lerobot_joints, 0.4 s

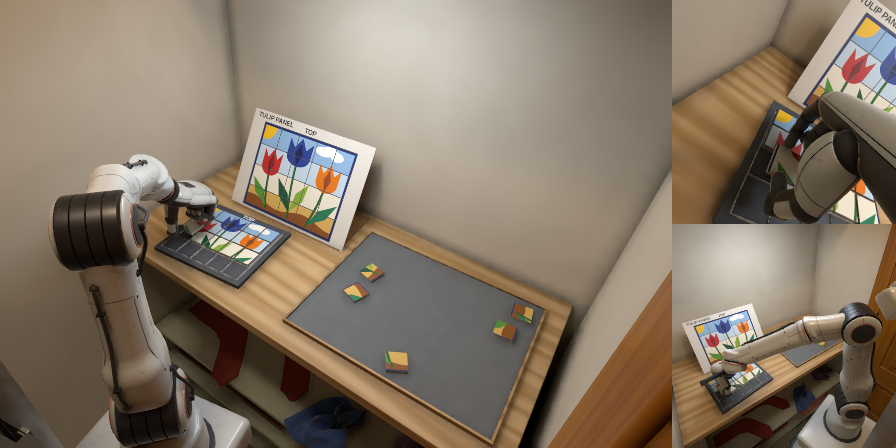R joints -37 3 115 -49 42 62, 549 298 47, 2 11 -99, 99 -14 1, 25, tips 24 34 155, 24 96 157, 9 64 89, -14 61 79, -32 60 72. Torso joints 357. Base. Camera -213 -435 858, 73 28 -62, 39 -92 4
{"j1.pos": -37.4, "j2.pos": 2.8, "j3.pos": 115.0, "j4.pos": -49.1, "j5.pos": 42.3, "j6.pos": 62.5, "grip.pos": 18, "thumb_x.pos": 23.6, "thumb_y.pos": 33.8, "thumb_z.pos": 155.3, "index_x.pos": 24.2, "index_y.pos": 95.9, "index_z.pos": 156.8, "middle_x.pos": 9.3, "middle_y.pos": 64.1, "middle_z.pos": 88.5, "ring_x.pos": -14.3, "ring_y.pos": 61.0, "ring_z.pos": 79.4, "little_x.pos": -31.6, "little_y.pos": 59.7, "little_z.pos": 71.8, "t1.pos": 357.2, "forward.pos": 0.0, "left.pos": 0.0, "turn_left.pos": 0.0}

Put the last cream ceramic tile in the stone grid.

{"j1.pos": -38.8, "j2.pos": 4.8, "j3.pos": 114.3, "j4.pos": -49.2, "j5.pos": 40.2, "j6.pos": 64.0, "grip.pos": 7, "thumb_x.pos": 23.9, "thumb_y.pos": 40.7, "thumb_z.pos": 153.2, "index_x.pos": 25.2, "index_y.pos": 89.0, "index_z.pos": 154.3, "middle_x.pos": 9.3, "middle_y.pos": 64.1, "middle_z.pos": 88.4, "ring_x.pos": -14.8, "ring_y.pos": 60.7, "ring_z.pos": 80.1, "little_x.pos": -31.0, "little_y.pos": 59.7, "little_z.pos": 71.7, "t1.pos": 357.3, "forward.pos": 0.0, "left.pos": 0.0, "turn_left.pos": 0.0}
